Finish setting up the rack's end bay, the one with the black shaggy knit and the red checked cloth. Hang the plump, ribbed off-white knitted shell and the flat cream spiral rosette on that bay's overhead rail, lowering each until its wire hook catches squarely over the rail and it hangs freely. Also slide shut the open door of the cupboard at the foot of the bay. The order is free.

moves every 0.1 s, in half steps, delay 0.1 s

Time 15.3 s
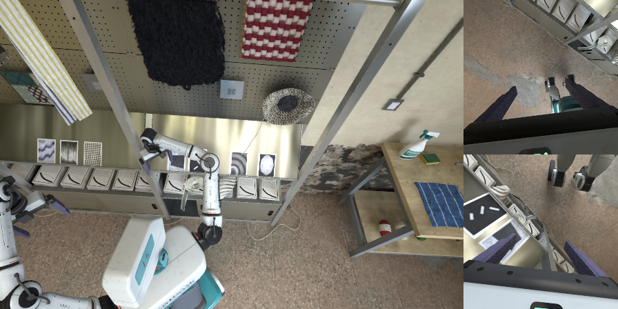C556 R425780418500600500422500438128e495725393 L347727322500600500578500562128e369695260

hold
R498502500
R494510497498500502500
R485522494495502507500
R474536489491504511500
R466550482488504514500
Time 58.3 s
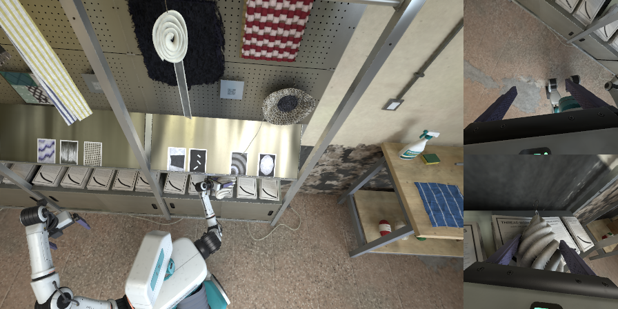C556 R520887456563560549576464446096e501881360 L347772322500600500578500562128e370741260

hold
R500488498500500500497
R500476496500500500497
R499466492500500500497e493496507
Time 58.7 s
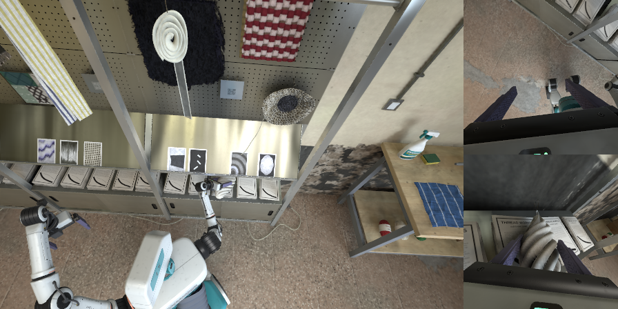C556 R520885456563560549576464446088e501880361 L347772322500600500578500562128e370741260

R499464488
R498464480500500500497
R499468474
R501478474500500500497
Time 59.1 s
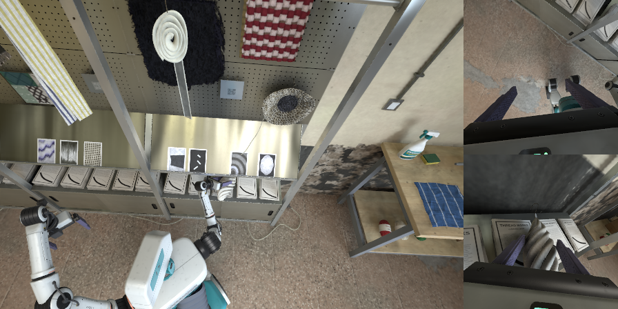C556 R519877453563560550576465446084e501880362 L347772322500600500578500562128e370741260

R500486480
R499494488500500500497
hold
R500502500500500500497
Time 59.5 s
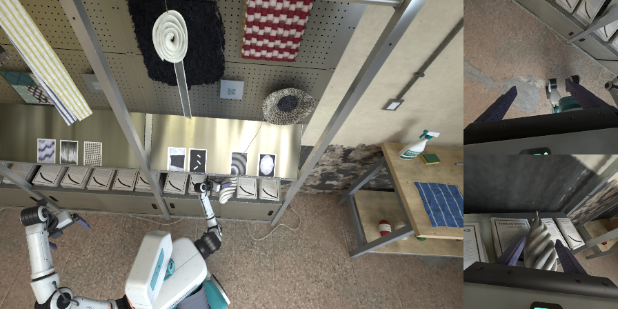C556 R519875449563560550576465446078e501880361 L347772322500600500578500562128e370741260

hold
R500500502498500500497
hold
R502500500500500500497
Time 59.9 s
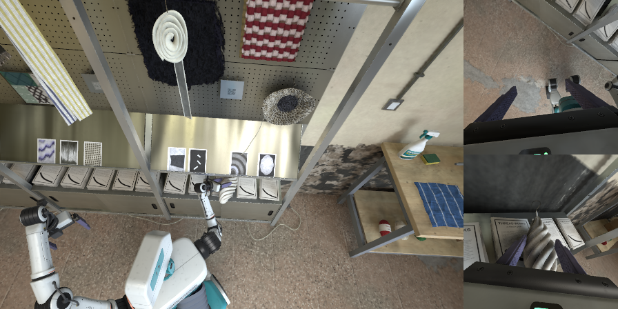C556 R519875449563560549576464446074e501880361 L347772322500600500578500562128e370741260

R500500500500500500497
R498500500500500500540
R498500500500500500540
R500500500500500500540
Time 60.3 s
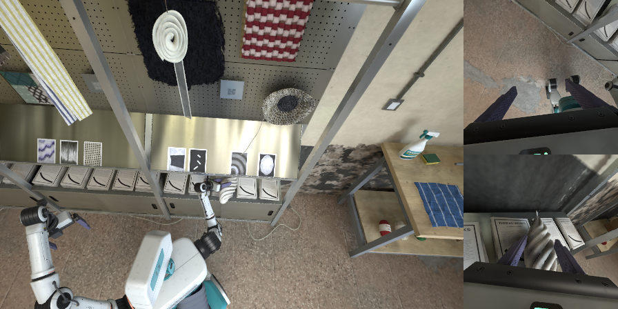C556 R519875449563560549576464446076e501880361 L347772322500600500578500562128e370741260

R500500500500500500540
R500500500500500500520
hold
hold
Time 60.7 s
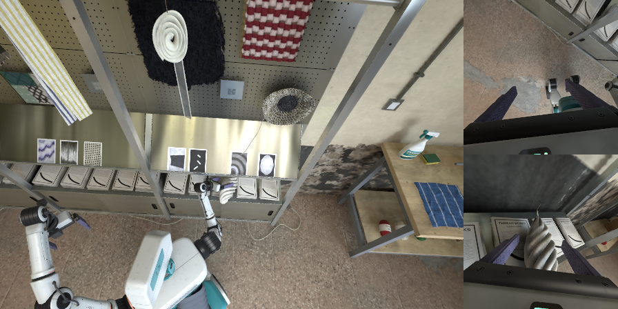C556 R519875449563560549576464446120e501880361 L347772322500600500578500562128e370741260

hold
hold
hold
R505510495498496500500
R511522489494490501500
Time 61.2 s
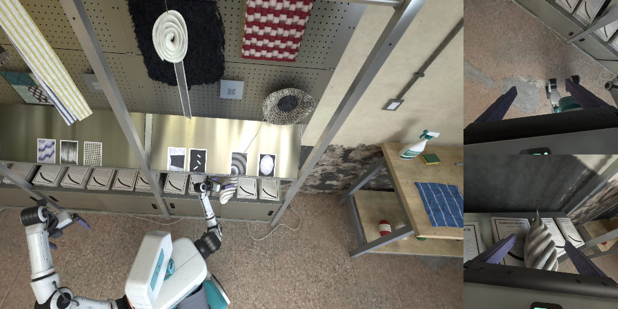C556 R520876449562560550577464448128e502880360 L347772322500600500578500562128e370741260

R514532484492486499500
R516538486492486499500
R519536494494492501500
R519532504496496500500
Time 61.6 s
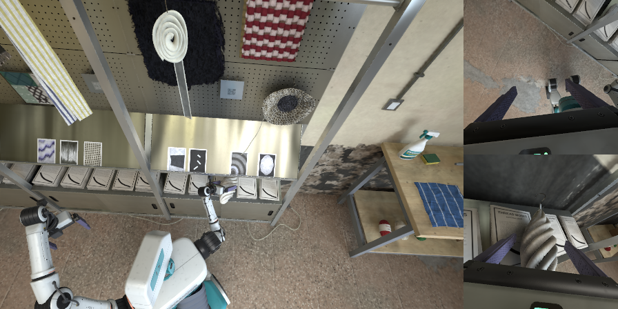C556 R523883446558563552581461457128e507883353 L347772322500600500578500562128e370741260

R517528508
R515522506
R509512505
hold
